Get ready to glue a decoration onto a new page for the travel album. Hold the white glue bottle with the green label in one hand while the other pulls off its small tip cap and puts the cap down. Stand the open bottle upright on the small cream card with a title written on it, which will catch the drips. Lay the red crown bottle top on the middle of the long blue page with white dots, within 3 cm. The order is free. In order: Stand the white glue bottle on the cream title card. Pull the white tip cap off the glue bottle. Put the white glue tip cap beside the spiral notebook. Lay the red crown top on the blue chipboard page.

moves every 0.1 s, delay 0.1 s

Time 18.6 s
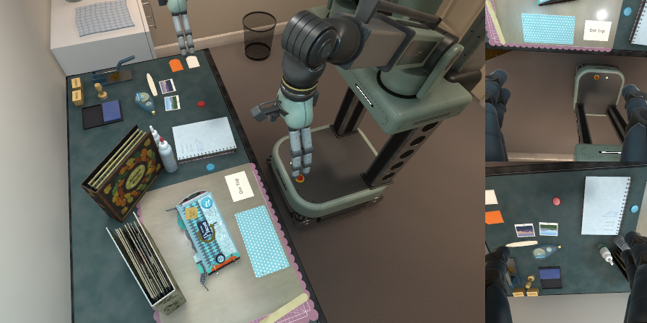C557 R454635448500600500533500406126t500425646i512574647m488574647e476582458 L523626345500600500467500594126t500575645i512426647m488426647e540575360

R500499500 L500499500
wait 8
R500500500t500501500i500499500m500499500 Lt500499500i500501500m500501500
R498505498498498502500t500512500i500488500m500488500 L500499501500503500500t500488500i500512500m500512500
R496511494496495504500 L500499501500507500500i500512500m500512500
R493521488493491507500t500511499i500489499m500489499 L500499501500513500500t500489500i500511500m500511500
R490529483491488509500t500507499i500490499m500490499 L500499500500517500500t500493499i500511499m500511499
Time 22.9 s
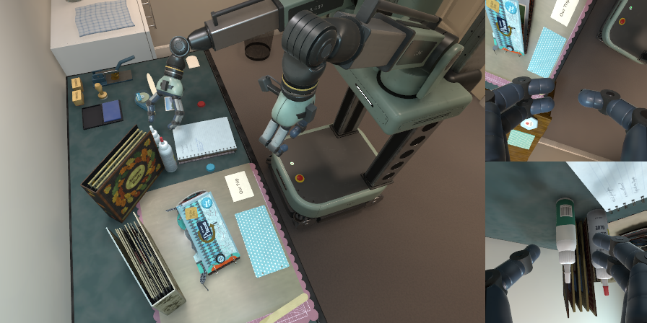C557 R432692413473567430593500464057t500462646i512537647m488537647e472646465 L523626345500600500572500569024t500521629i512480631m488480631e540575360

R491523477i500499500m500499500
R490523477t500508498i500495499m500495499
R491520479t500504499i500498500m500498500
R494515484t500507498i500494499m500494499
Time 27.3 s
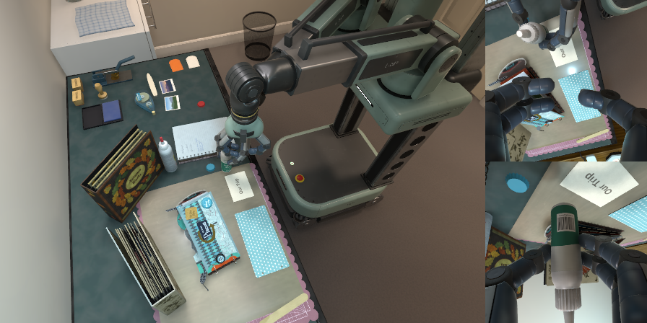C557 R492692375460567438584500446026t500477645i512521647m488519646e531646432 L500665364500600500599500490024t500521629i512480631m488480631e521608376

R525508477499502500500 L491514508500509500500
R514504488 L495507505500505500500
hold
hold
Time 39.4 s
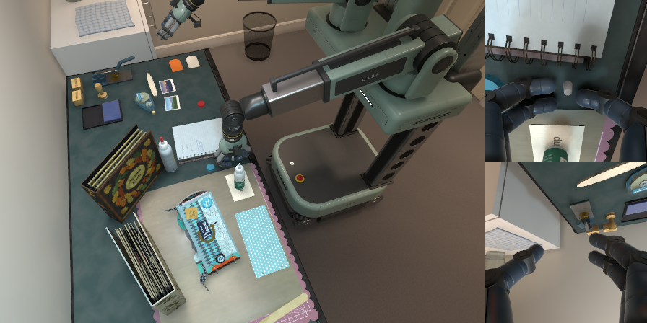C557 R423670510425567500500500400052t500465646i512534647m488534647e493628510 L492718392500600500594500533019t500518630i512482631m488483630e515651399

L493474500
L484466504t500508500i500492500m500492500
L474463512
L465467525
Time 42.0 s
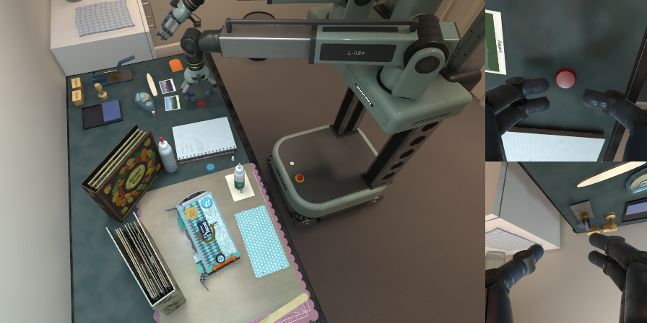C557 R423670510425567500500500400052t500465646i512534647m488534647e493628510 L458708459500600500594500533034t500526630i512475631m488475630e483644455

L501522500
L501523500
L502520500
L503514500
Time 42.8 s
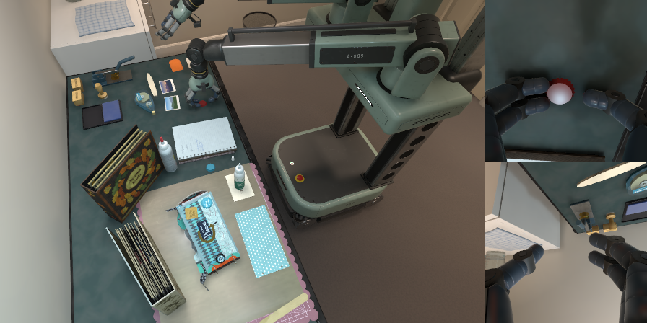C557 R423670510425567500500500400052t500465646i512534647m488534647e493628510 L464718461500600500595500533034t500526630i512475631m488475630e488652456

L533499511
L534499511
L532499511
L530499510
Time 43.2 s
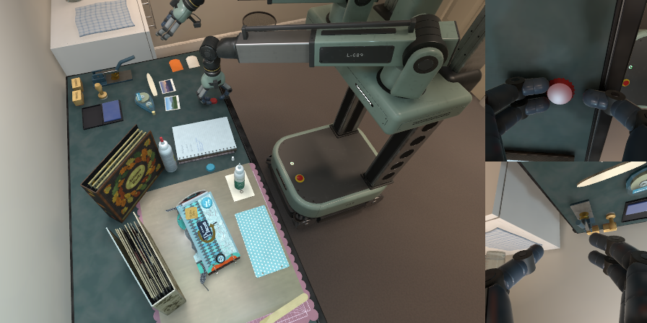C557 R423670510425567500500500400052t500465646i512534647m488534647e493628510 L475718465500600500594500533034t500526630i512475631m488475630e499652459

L524499507
L519499506
L513499504
L509499503
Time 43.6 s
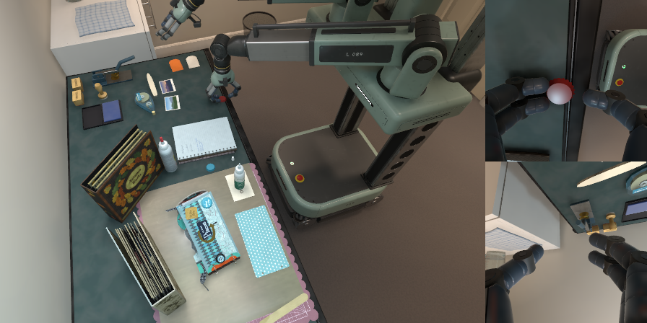C557 R423670510425567500500500400052t500465646i512534647m488534647e493628510 L482718467500600500594500533034t500526630i512475631m488475630e505651461

hold
hold
L499500499500500503500
L498501498499500505500
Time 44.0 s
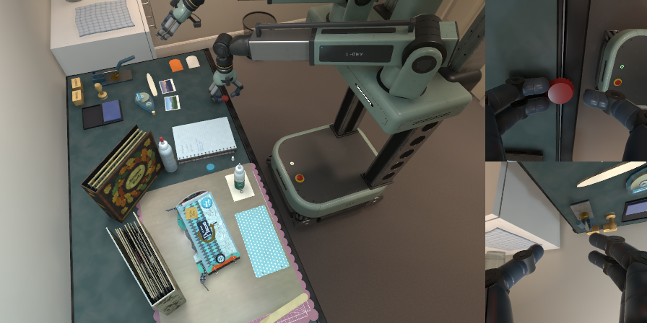C557 R423670510425567500500500400052t500465646i512534647m488534647e493628510 L483718468500600500594501533034t500526630i512475631m488475630e507651461

L497502498498500507500
L497502498497500507500
L497501499
L498501499499500503500
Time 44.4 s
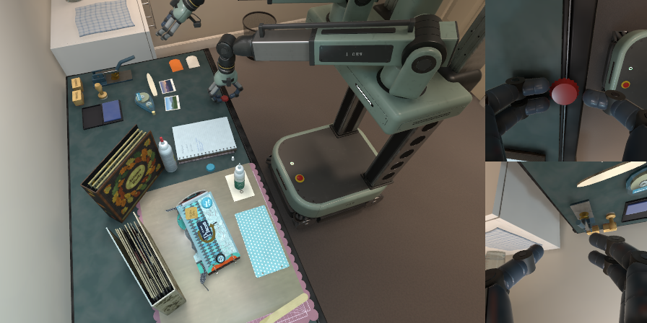C557 R423670510425567500500500400052t500465646i512534647m488534647e493628510 L481718467492600497594508533034t500526630i512475630m488475630e510652462

hold
L500500500m500499501
hold
Li500499501
Lt500494500i500504500m500504500
Lt500495500
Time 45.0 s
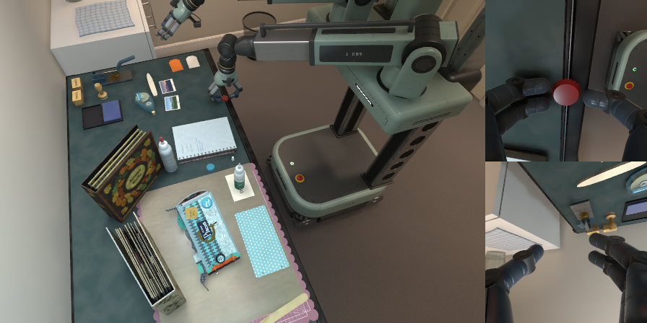C557 R423670510425567500500500400052t500465646i512534647m488534647e493628510 L481718467491600497594510533034t500526629i512475630m488475630e510652462

Li500505500m500505500
Lt500498500i500505500m500505500
Lt500498500
Lt500498500i500504500m500504500
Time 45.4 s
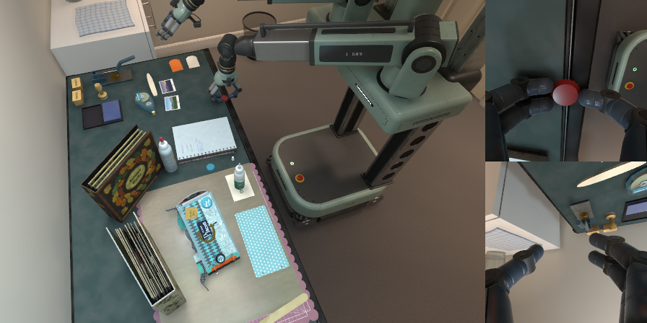C557 R423670510425567500500500400052t500465646i512534647m488534647e493628510 L481718467491600497594510533024t500521629i512481630m488481630e510652462

Lt500497500i500504501m500504501
Lt500502500i500499501m500504501
Lt500500499i500501500m500500499
Lt500497498i500502499m500501499
Lt500494497i500504498m500502498
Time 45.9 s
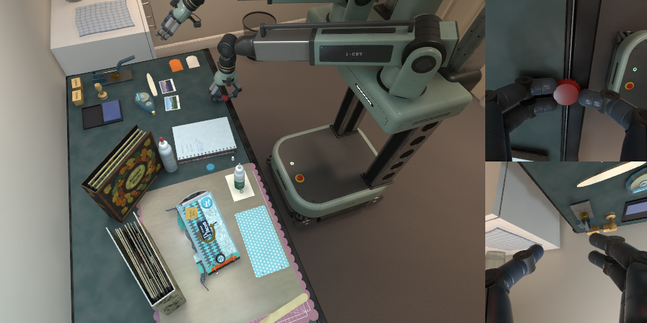C557 R423670510425567500500500400052t500465646i512534647m488534647e493628510 L481718467491600497594510533021t500521629i512482630m488484630e510652462

hold
Lt500495498i500505499m500504499
hold
hold
L500496500t500495499m500504499
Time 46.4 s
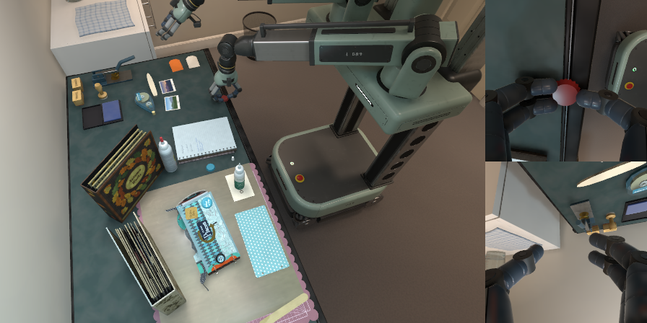C557 R423670510425567500500500400052t500465646i512534647m488534647e493628510 L481718467491600497594510533018t500519629i512483630m488484630e510652462

L501492499
L500489499
L500488499
L500491500
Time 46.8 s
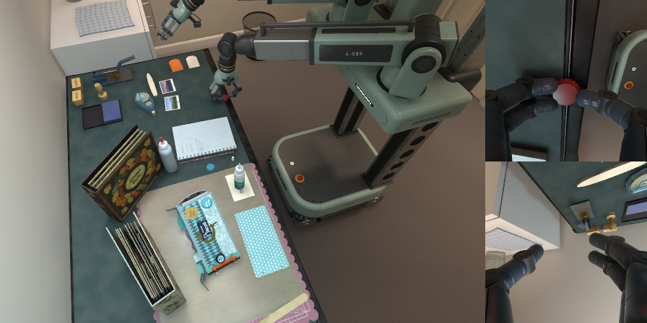C557 R423670510425567500500500400052t500465646i512534647m488534647e493628510 L481716467491600497594509533018t500519629i512483630m488484630e510650462

Lt500494498i500506498m500505498
hold
hold
hold
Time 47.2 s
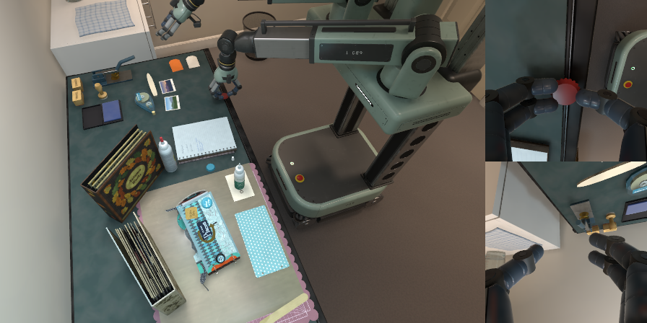C557 R423670510425567500500500400052t500465646i512534647m488534647e493628510 L481715467491600497594509533018t500519630i512484631m488484630e510649462

L501494498500499500500
L503488496500498500500
L511478487500495500500
L519472478501491500500
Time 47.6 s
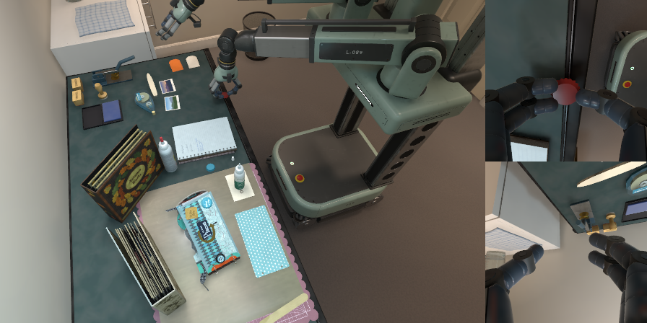C557 R423670510425567500500500400052t500465646i512534647m488534647e493628510 L482713467491600497594510534018t500519630i512484631m488485630e510648462

L530470465501486500500
L536471456501482500500
L540474449501480499500
L539476446501478499500
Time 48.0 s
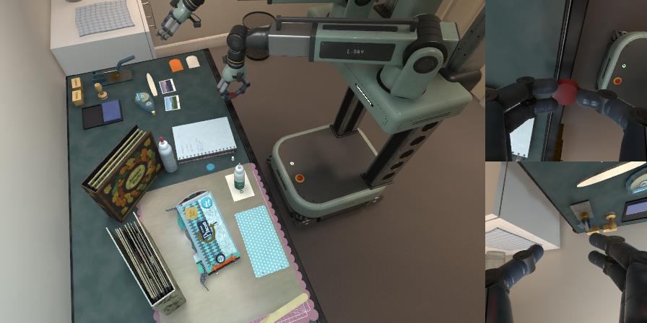C557 R423670510425567500500500400052t500465646i512534647m488534647e493628510 L493702453491600497586509551018t500519630i512484631m488485630e523638450

L536480442501477499500
L533483439501477499500
L529487436501476499500
L526490435501476499500
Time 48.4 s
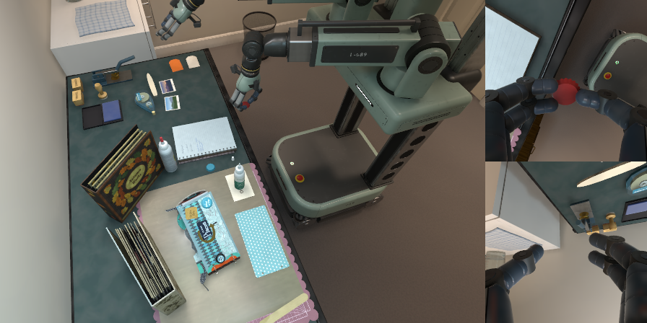C557 R423670510425567500500500400052t500465646i512534647m488534647e493628510 L503697436493600496572507569018t500519630i512484631m488485630e531634439

L522493434501475499500
L520495434501475499500
L518497434501475499500
L517498434500476499500
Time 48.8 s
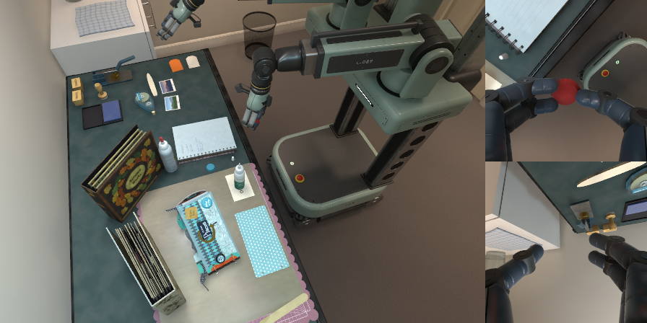C557 R423670510425567500500500400052t500465646i512534647m488534647e493628510 L511694414495600497549505587018t500519630i512484631m488485630e538632421

L516499434500476499500
L515500433500476499500
L514500433501475499500
L513501432501475499500
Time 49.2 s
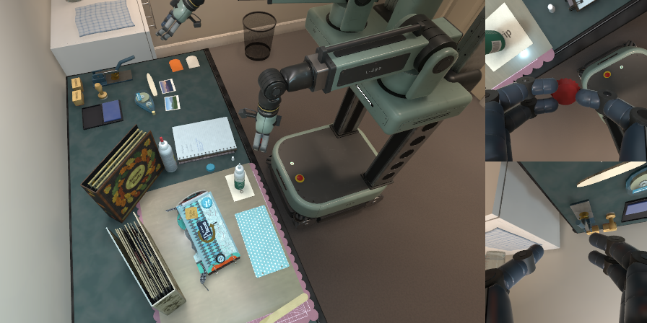C557 R423670510425567500500500400052t500465646i512534647m488534647e493628510 L517694389497600497519504598018t500519630i512484631m488485630e542632400

L511503432501475499500
L510505431500476500500
L507508431500476500500
L504511430500476500500
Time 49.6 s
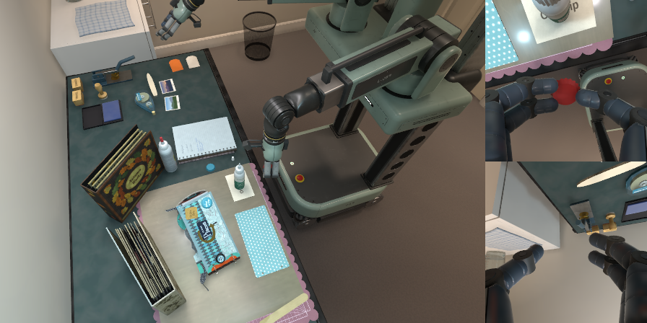C557 R423670510425567500500500400052t500465646i512534647m488534647e493628510 L521696367498600498491502600018t500519630i512484631m488485630e543633381

L499515431501476499500
L495519432501477499500
L490523434501478499500
L487526436500479500500
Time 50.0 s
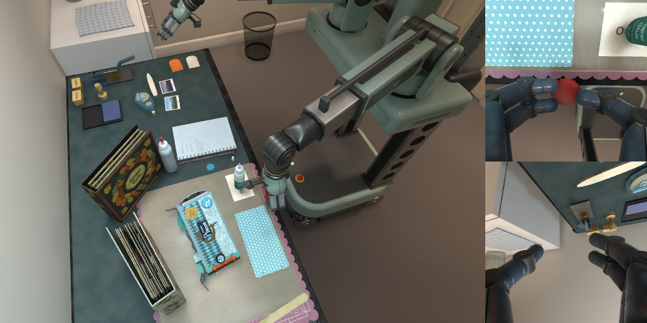C557 R423670510425567500500500400052t500465646i512534647m488534647e493628510 L520702344500600500465500594018t500519630i512484631m488485630e539638360

L486528441500481500500
L487529448500484500500
L490527462500488500500
L494524477500492500500
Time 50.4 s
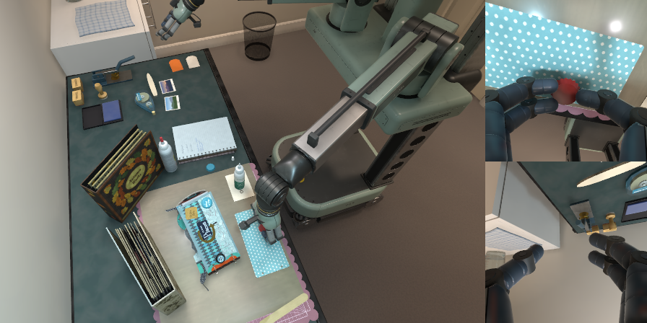C557 R423670510425567500500500400052t500465646i512534647m488534647e493628510 L516712326500600500447500585018t500519630i512484631m488485630e533646343

L497517489
L499510497
hold
hold
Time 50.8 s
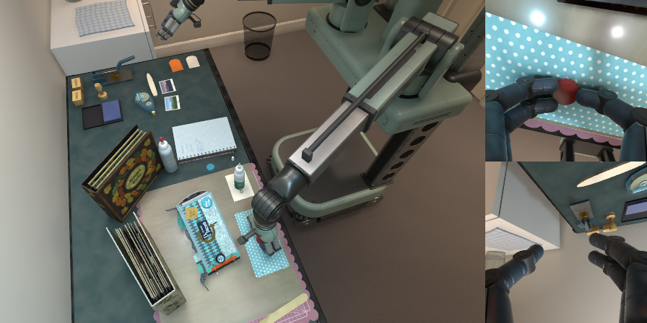C557 R423670510425567500500500400052t500465646i512534647m488534647e493628510 L515716323500600500444500583018t500519630i512484631m488485630e532650340

hold
L500499500
Lt500495497i500505497m500503498
Lt500498499i500502499m500501500
Lt500501500i500499500m500499500
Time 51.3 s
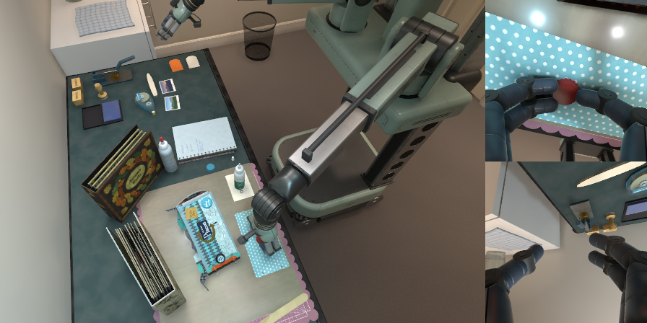C557 R423670510425567500500500400052t500465646i512534647m488534647e493628510 L515717323500600500444500583018t500519630i512484630m488485630e532651340

Lt500503500i500497500m500497500
Lt500505500i500495500m500495500
Lt500509500i500490500m500490500
Lt500507500i500492500
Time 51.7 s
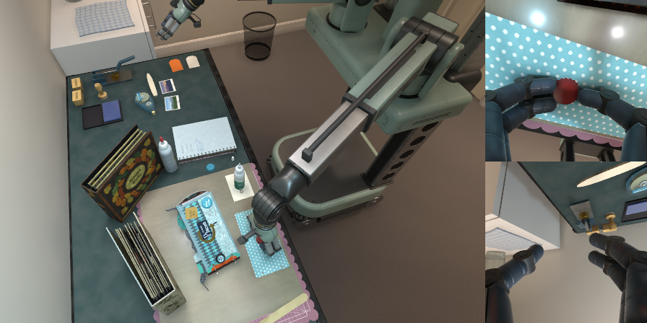C557 R423670510425567500500500400052t500465646i512534647m488534647e493628510 L515717323500600500444500583025t500523630i512480631m488481630e532651340

Lt500504500i500495500
Lm500498500
Lt500499500
hold
L500494500
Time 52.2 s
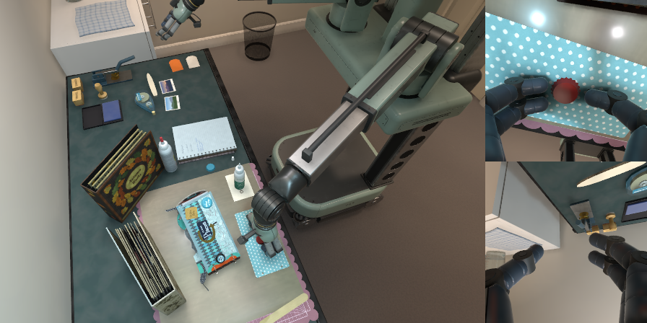C557 R423670510425567500500500400052t500465646i512534647m488534647e493628510 L515717323500600500444500583037t500528630i512474631m488474631e532651340

L501487501
L503473503
L507460507
L513448513
